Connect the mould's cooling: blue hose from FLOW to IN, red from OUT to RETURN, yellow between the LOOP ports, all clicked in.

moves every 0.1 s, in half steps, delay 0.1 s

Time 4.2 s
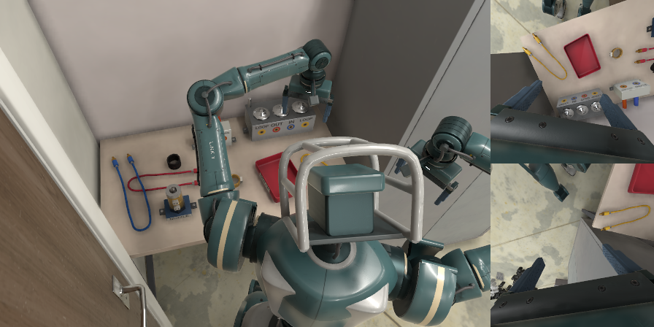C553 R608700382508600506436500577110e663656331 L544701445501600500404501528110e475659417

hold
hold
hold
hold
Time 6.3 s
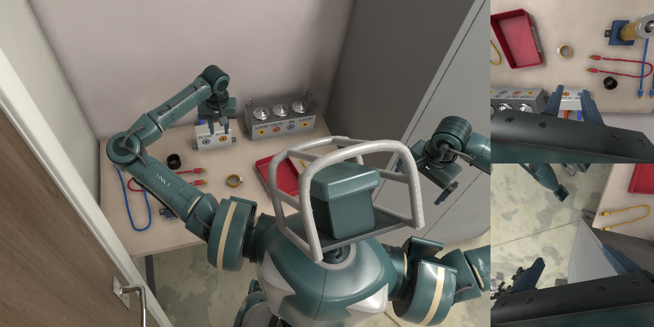C553 R608700382507600506436500577110e663656331 L476723448501600502400501497034e426681395

L398532504502484501500
L396532504502484501500
L398532504501486503500
L398532504499486502500
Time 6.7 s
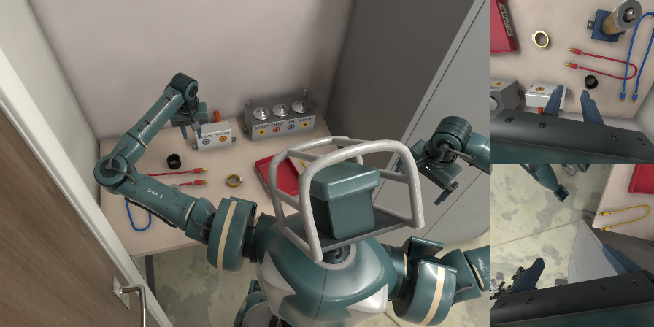C553 R608700382507600506436500577110e663656331 L454730449500600503401501486034e418690384

L398532504500486500500
L396532504502486501500
L398532504501486503500
L398534502501486503500
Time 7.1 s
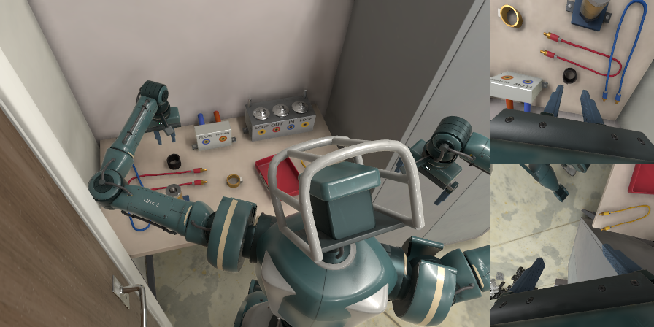C553 R608700382507600506436500577110e663656331 L433737450500600503403501476034e415696377

L398532504501486503500
L396532504502486501500
L398534504502486501500
L400538503501486503500
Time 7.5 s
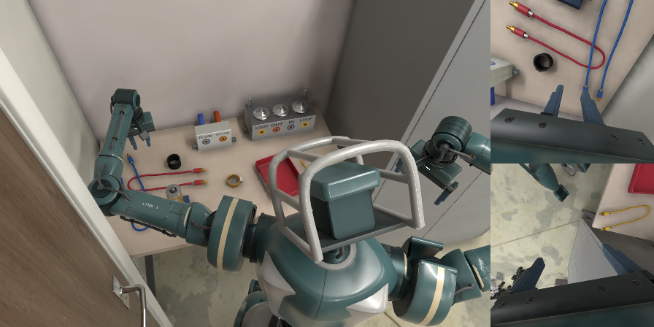C553 R608700382507600506436500577110e663656331 L411744451499600504406501466034e414698374

L404540504501486503500
L415544504500488500500
L429546504500488500500
L454536504501492503500
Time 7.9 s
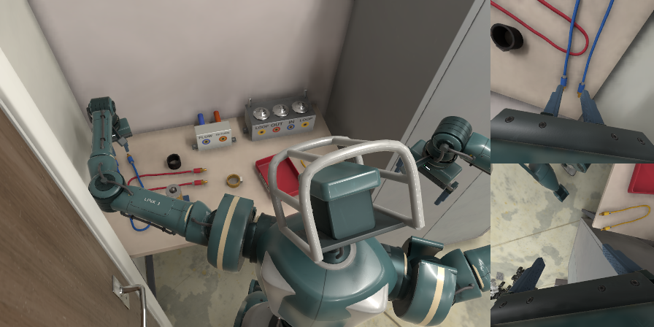C553 R608700382507600506436500577110e663656331 L391753451499600504410501457034e415697376

L477522501501494503500
L493510502
L499504502
hold
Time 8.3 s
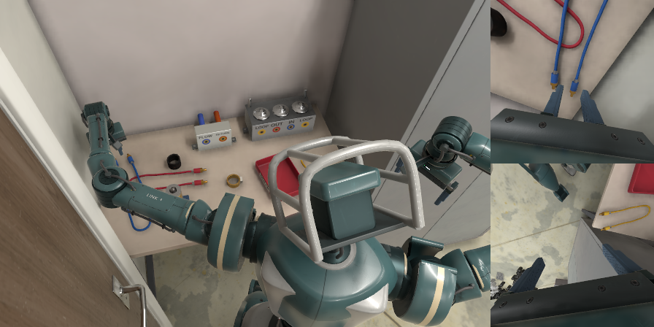C553 R608700382507600506436500577110e663656331 L387757452498600504412500453034e416697379

hold
hold
L492520504
L484540510500502500500
L482552509
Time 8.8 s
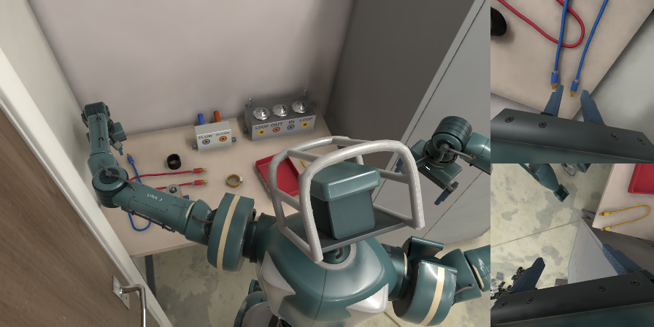C553 R609700382507600506436500577110e663656331 L386758452498600505412500453034e416697380

L487550508500504500500
L490546505
L494540504
L497532501500502500500
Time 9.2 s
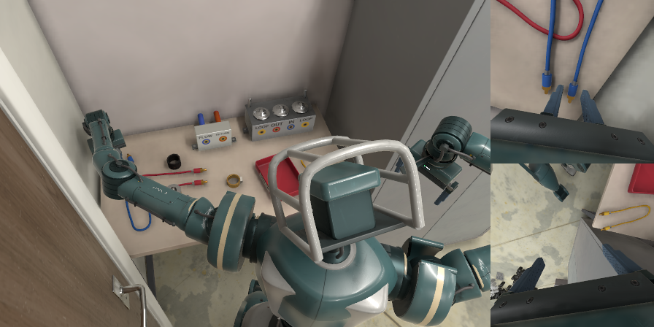C553 R608700382508600506436500577110e663656331 L383769454498600504411500455034e419698386

L500522500
L500512500
hold
hold
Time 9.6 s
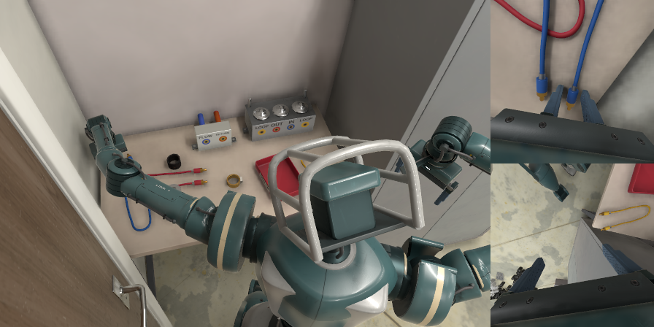C553 R608700382508600506436500577110e663656331 L383774454498600504410500456034e420700389

L500500500
hold
hold
L500504500
L500508500
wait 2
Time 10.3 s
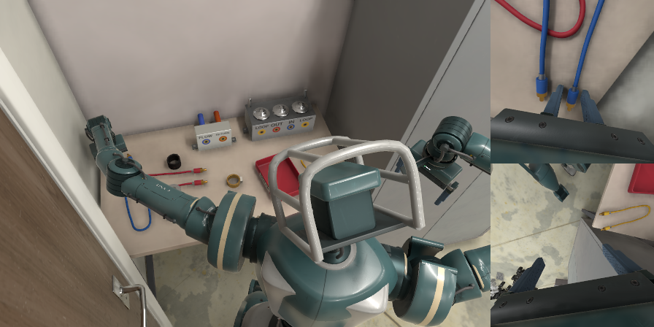C553 R609700382507600506436500577110e663656331 L383775454498600505410500456034e420700389

hold
L500506500500500500466
L500504500
hold
hold
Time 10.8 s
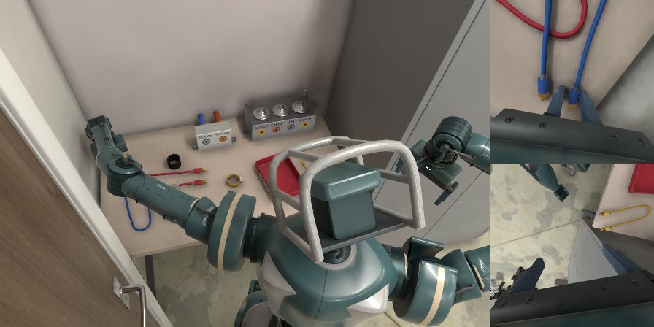C553 R609700382507600506436500577110e663656331 L384775454499600505410501456024e420700389

hold
hold
hold
hold
L503480497
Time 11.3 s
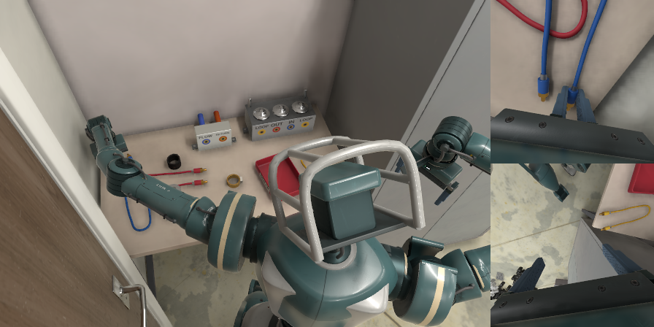C553 R609700382507600506436500577110e663656331 L383775454499600505410501456017e420700389

L513454498499502502500
L532426500500504500500
L547412499500506500500
L564418498500506500500
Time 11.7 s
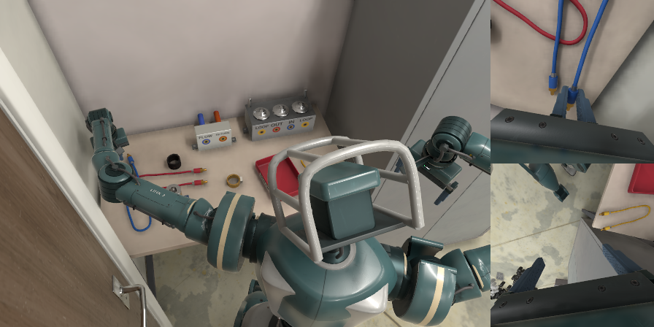C553 R608700382508600506436500577110e663656331 L388763454498600505409500458017e417698383

L577432496500506500500
L592450495500506500500
L601468495498506499500
L607486495498506499500
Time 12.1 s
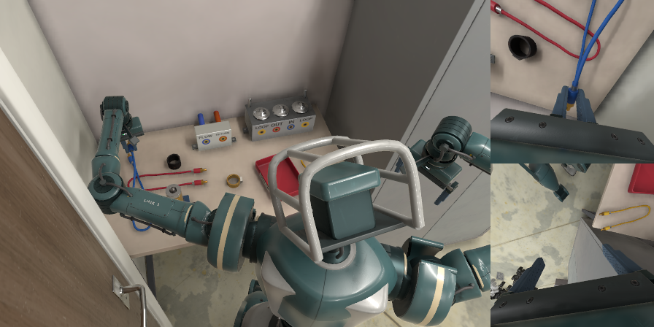C553 R608700382508600506436500577110e663656331 L405750453497600505408500462017e414698375

L609496494499508497500
L609500494501508498500
L609500496501506498500
L609500496499506497500
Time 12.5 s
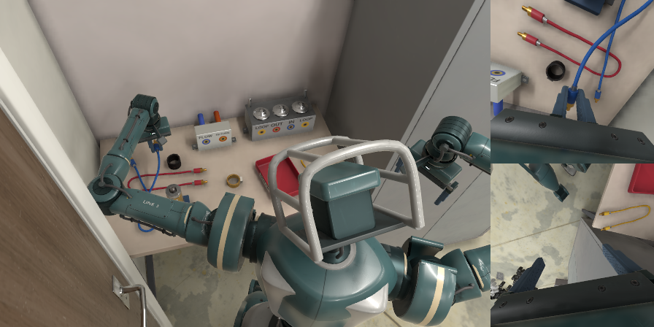C553 R608700382508600506436500577110e663656331 L428749451498600505406499467017e414698374

L607502495499506497500
L608506498501506498500
Re500500500 L606512503500506500500e518482542
L601526512500506500500
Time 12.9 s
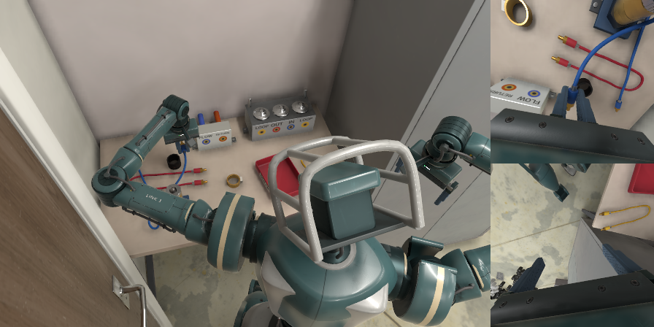C553 R608700382508600506436500577110e663656331 L451750451498600505404500471017e416697380

L590536521501506498500
L568550522499506497500
L544550525501506498500
L525538521
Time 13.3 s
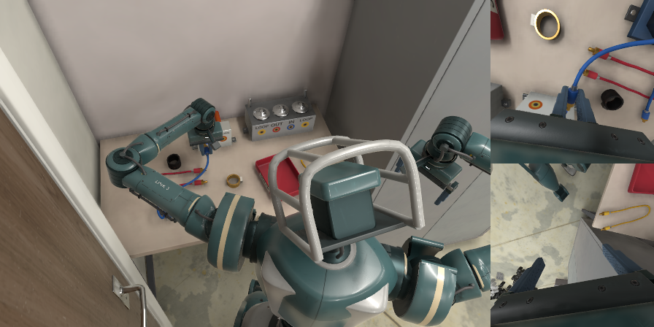C553 R609700382508600506436500577110e663656331 L467758455499600504403500475017e422693392

L512522514500504500500
L504510508
hold
hold
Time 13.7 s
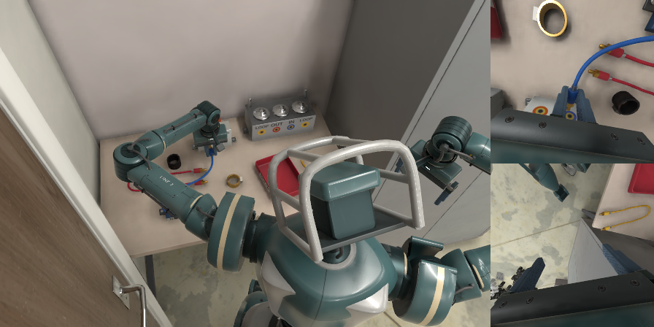C553 R608700382508600506436500577110e663656331 L470763457499600504403500478017e425694396

hold
hold
L488506517
L477510530503498499500
L482508530
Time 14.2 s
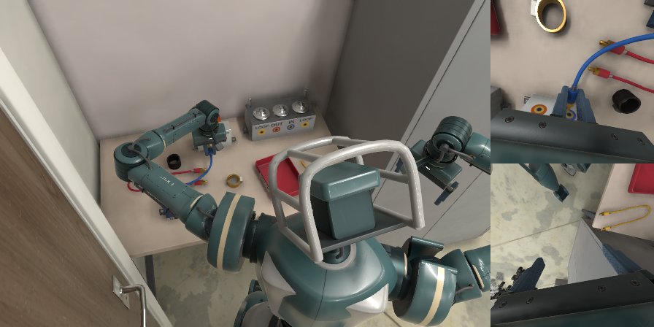C553 R609700382507600506436500577110e663656331 L468764460499600505403500477017e425694397

L491502520
L496500518
L497500516502500501500
hold
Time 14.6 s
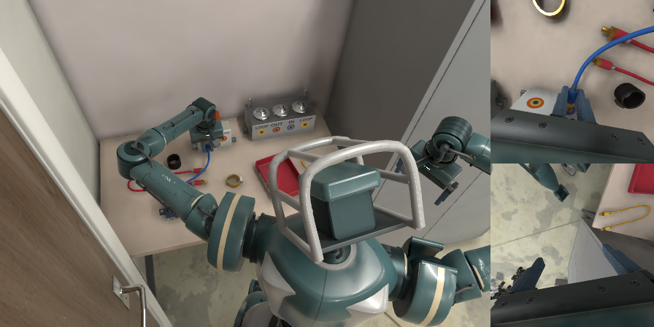C553 R609700381507600507436500577110e663656331 L466764463499600505403500477017e427694398

L497500516
hold
hold
L499500504
L502500494502500501500
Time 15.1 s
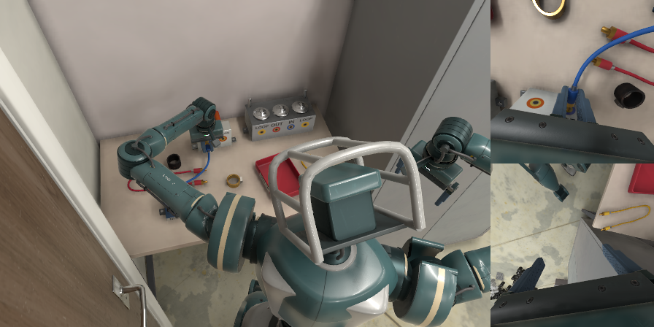C553 R609700381507600507436500577110e663656331 L466764463499600505403500477017e427694399

L502500492
hold
hold
hold
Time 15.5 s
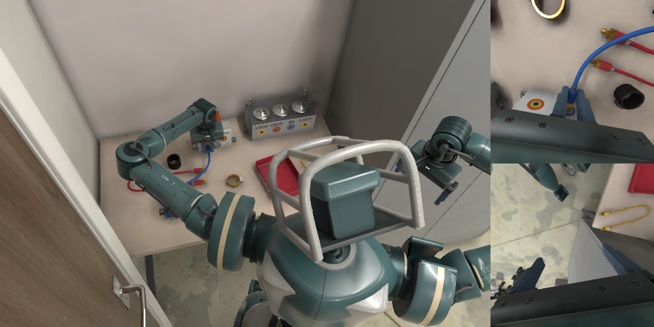C553 R609700382507600506436500577110e663656331 L467764462499600505403500477017e426694398

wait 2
L501502498
L501504498
L499504502
L497502509
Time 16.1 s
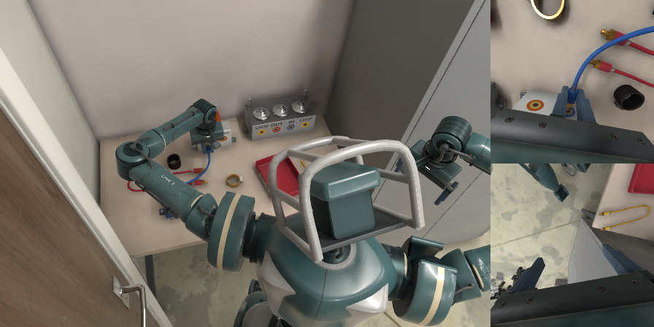C553 R608700382508600506436500577110e663656331 L467765462499600505403500477017e426694398

L497500516e508494509
L496500518502500501500e508492509
hold
hold
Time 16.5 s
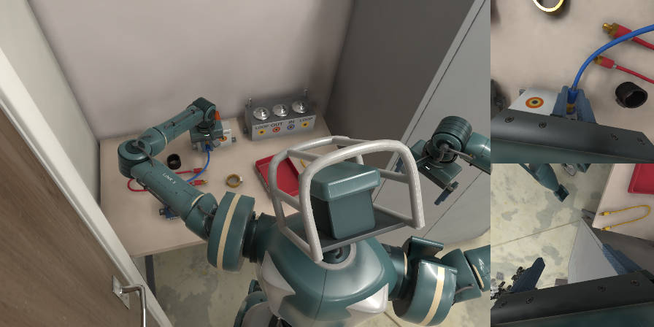C553 R608700382508600506436500577110e663656331 L466765464499600505403500477017e427693399

hold
L497498516
L496498526498498499500
L494498530
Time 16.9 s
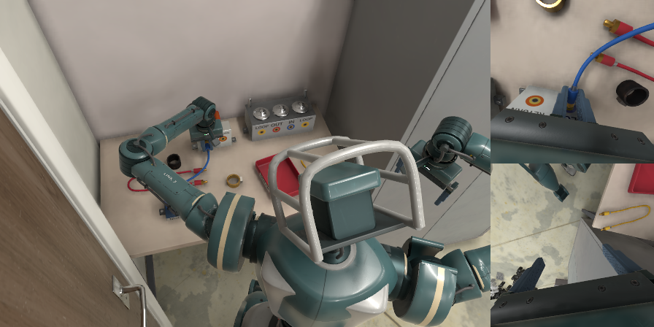C553 R608700381508600507436500577110e663656331 L466765465499600505403500477017e428693400

L494500532
L493500527504500499500
hold
hold
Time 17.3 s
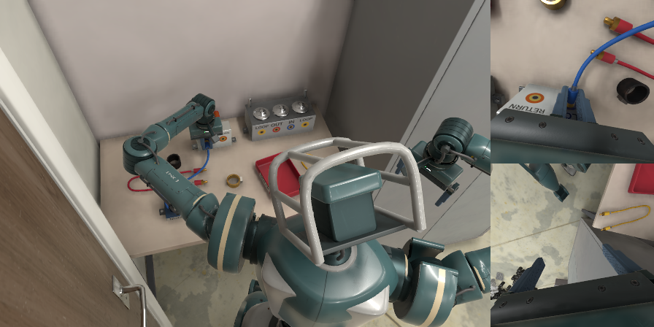C553 R609699381507599507436500577110e663656331 L466765466499600502403500477017e430693402

L497500516504500499500
L497498508503500499500
L499498502
L501498498
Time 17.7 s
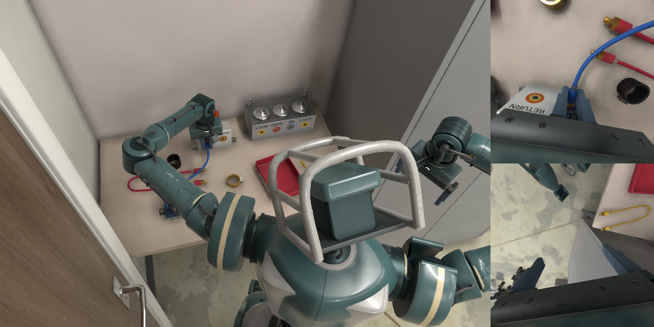C553 R609700382507600506436500577110e663656331 L466765466500600502403500477016e430693402

L501498496
hold
hold
L503498499498500499517
L502500501
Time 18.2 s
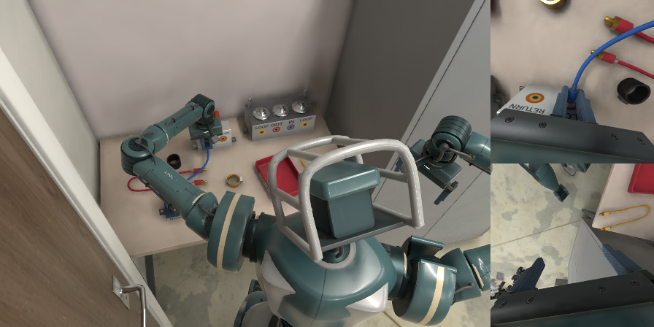C553 R608700382508600506436500577110e663656331 L466765466500600503403501477016e429693401

hold
hold
hold
L500500500
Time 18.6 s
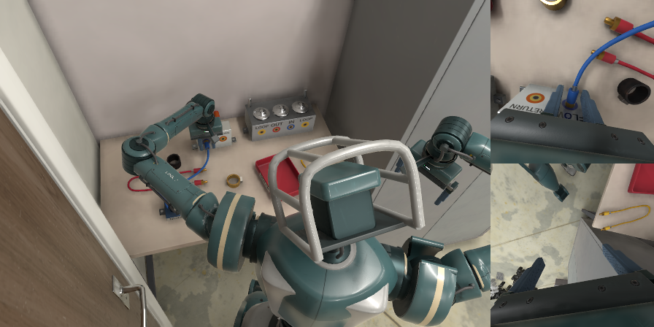C553 R608700382508600506436500577110e663656331 L466765467500600502403501477033e429693401

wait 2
L501486498
L501470496
L504448489
L501440479500498500500
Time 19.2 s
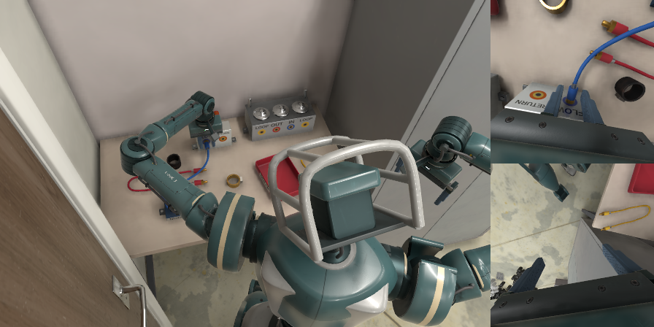C553 R608700382508600506436500577110e663656331 L466761466500600502403501477033e429693401

L483456463500496500500
L461484451500494500500
L433500459500490500500
L413502478502484501500
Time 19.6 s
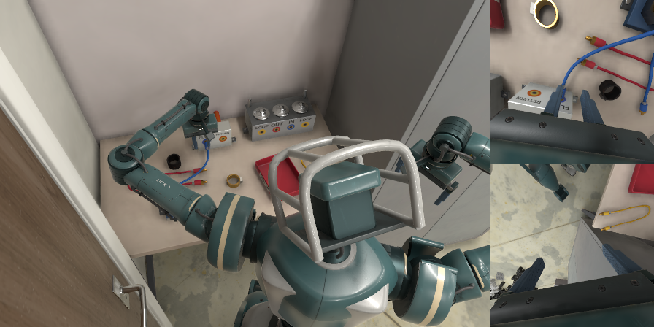C553 R609700382507600506436500577110e663656331 L461753458500600502403501474033e423693393

L403500489501480503500
L401500493499480502500
L401502495500480500500
L400502497502480501500
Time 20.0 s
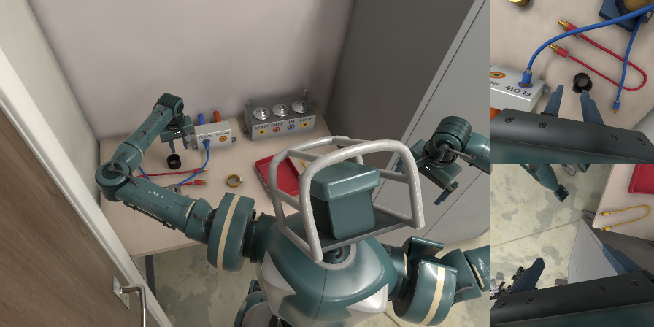C553 R609700382507600506436500577110e663656331 L440753455499600503408500461033e417696383

L400502497501480503500
L402502497499482502500
L402504497499482502500
L404508498502480501500
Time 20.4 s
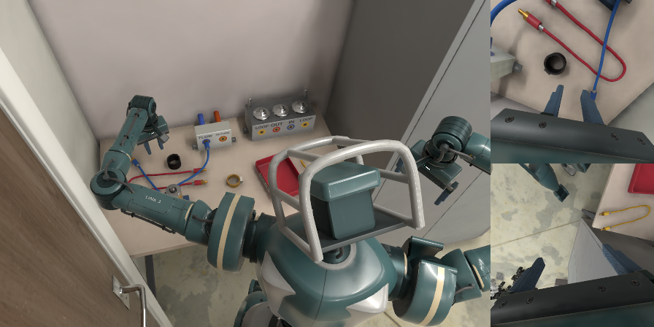C553 R608700382507600506436500577110e663656331 L419754455498600503414500448033e415697378

L413518497502482501500
L425526497501484503500
L452524499501490503500
L477518499501494503500
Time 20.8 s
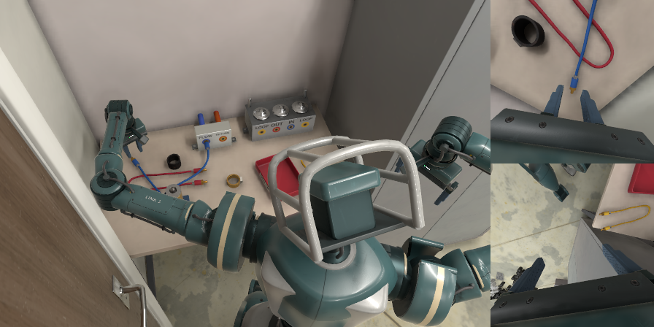C553 R608700382507600506436500577110e663656331 L402758454497600504422500438033e415697378

L492510499
hold
L500502500
hold
hold
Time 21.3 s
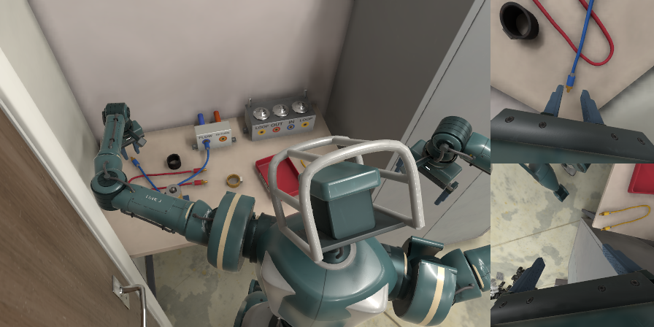C553 R608700382508600506436500577110e663656331 L400760454497600504423500437033e415698378

hold
L503528503499500497500
L505556504
L503566503498500499500
L502554501498500499500
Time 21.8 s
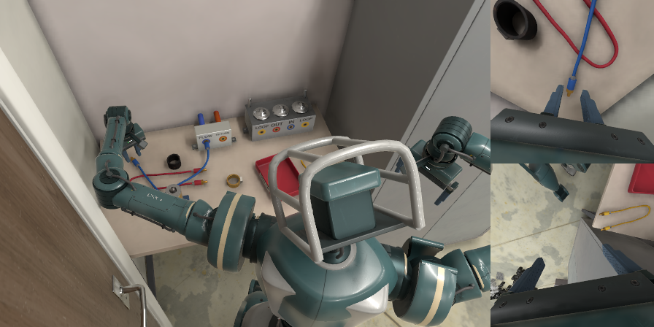C553 R609700382508600506436500577110e663656331 L401766455498600504423500437033e416698380

L502538501
L502524501
L500512500
L500506500
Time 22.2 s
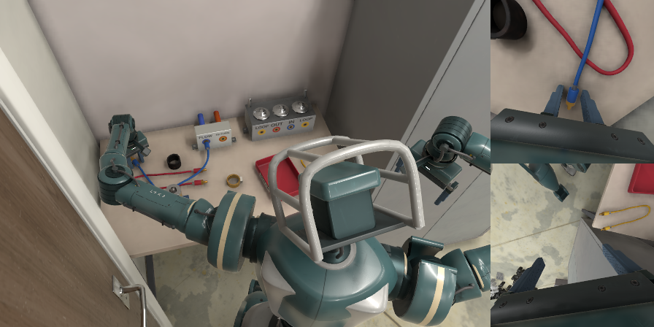C553 R608700382508600506436500577110e663656331 L401775455498600503423500437033e417699382

hold
hold
L498504499498500499467
hold
L496502499
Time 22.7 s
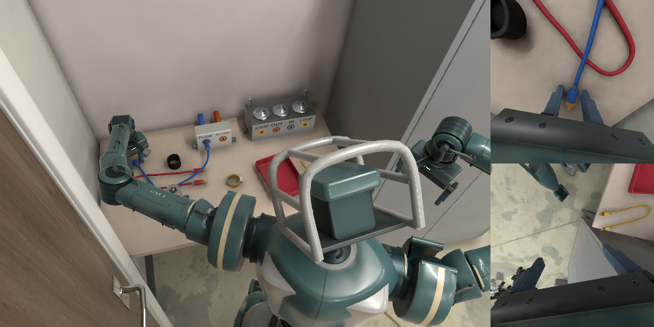C553 R609700382507600506436500577110e663656331 L401775455499600503423501437030e417699383

L497502497499500502500
hold
hold
hold
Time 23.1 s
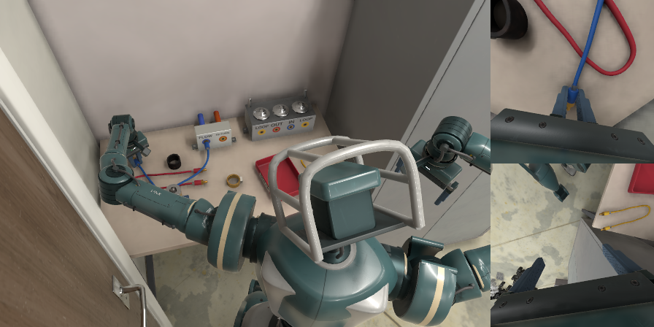C553 R609700382507600506436500577110e663656331 L401775455499600503423501437017e417699383

hold
L506478506499502502500
L515452513499506502500
L525422525500510500500
L532406530499512497500
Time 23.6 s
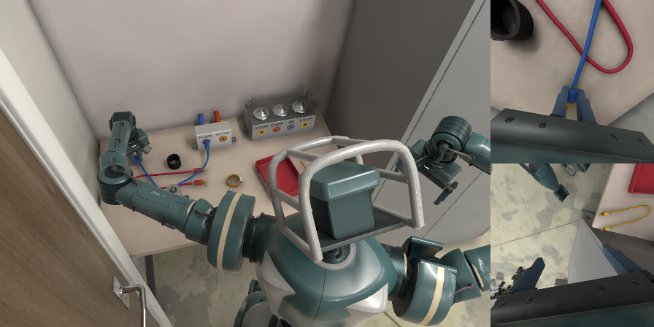C553 R608700382508600506436500577110e663656331 L403770457498600503421500438017e417698382

L535398535497516497500
L535398535496518499500
L541402535498518499500
L549406537498518499500e527466538
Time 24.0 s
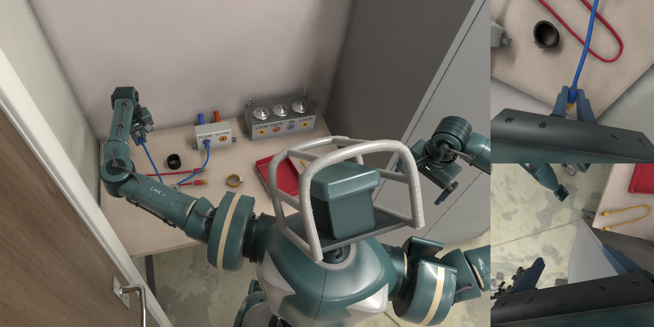C553 R608700382508600506436500577110e663656331 L410749463499600502415500447017e419695387

L558414540498518499500
L566420543498518499500
L576436544496518499500
L584444546498516499500
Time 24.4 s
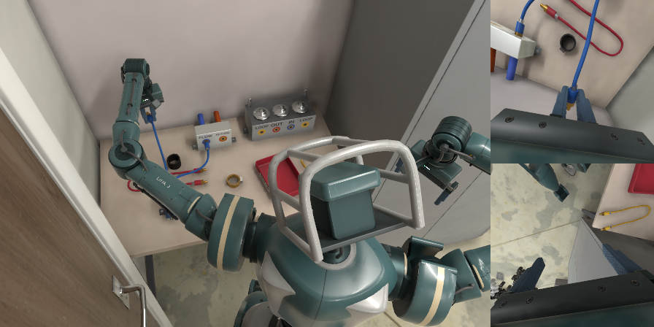C553 R609700382508600506436500577110e663656331 L422731471500600501409500459017e426689397

L593458543498516499500
L599466537498516499500
L604480528498516499500
L607490520500514500500
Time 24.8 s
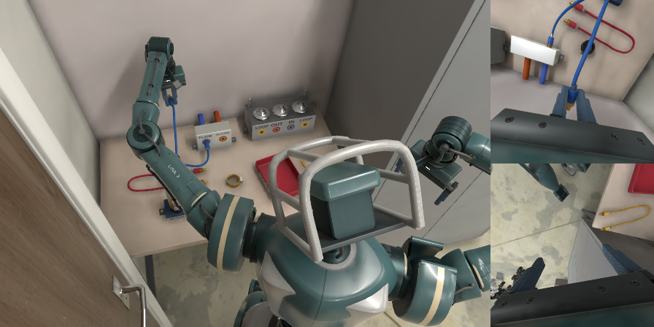C553 R608700382508600506436500577110e663656331 L441721480500600499404500471017e437683407

L610500511500512500500e531488521
L610506505501510498500
L610512498501510498500
L611516496501510498500
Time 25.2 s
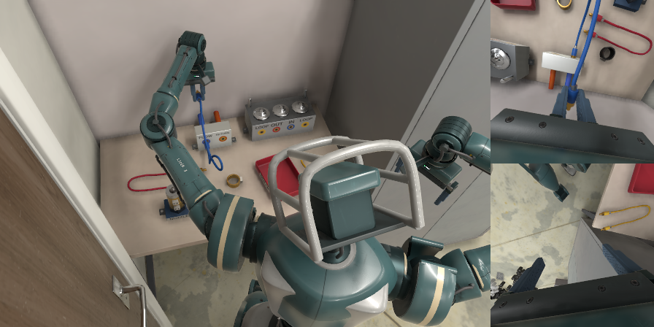C553 R609700382508600506436500577110e663656331 L464720483500600499402500480017e444681412

L611518494500508500500
L611518494500506500500
L611518496501504498500e548498526
L609518496501504498500e549498523
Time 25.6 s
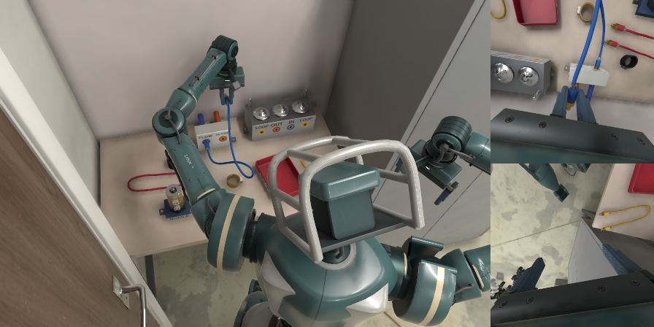C553 R608700382508600506436500577110e663656331 L488724482500600499401500486017e451683417

L609518494e556496523
L609518494502502501500
L611518496
L609520496503498499500
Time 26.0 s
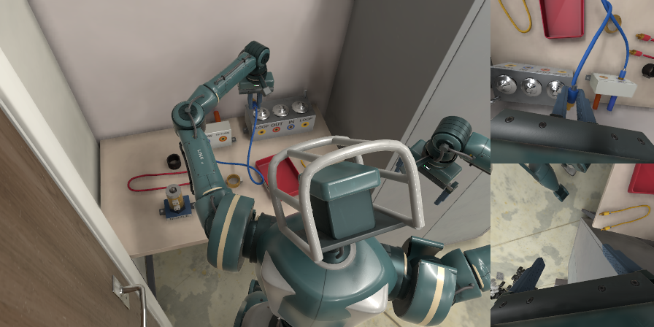C553 R608700382508600506436500577110e663656331 L511728480500600500401500488017e463682423

L607528495504494499500
L602540496504492499500
L590558496503492499500e568522512
L575576497503492499500e556530508
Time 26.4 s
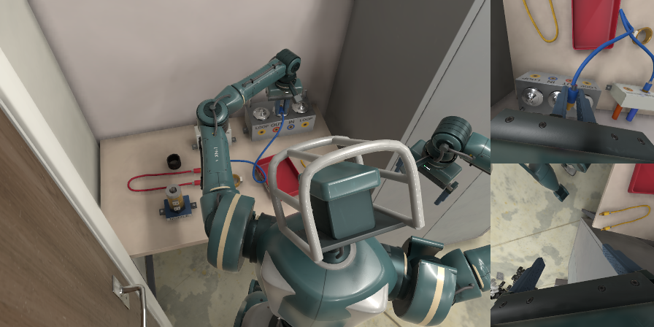C553 R608700382508600506436500577110e663656331 L534734479500600502401500485017e479685427

L553592499503492499500e544542508
L536600499503494499500e532548506
L519592500502494501500e520544502
L511576499e515536501
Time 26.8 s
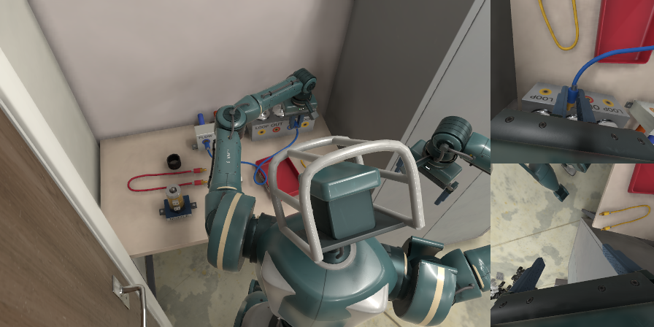C553 R608700382508600506436500577110e663656331 L546753479500600503402500479017e489693428

L506550500
L502530501
L500514500
L500506500
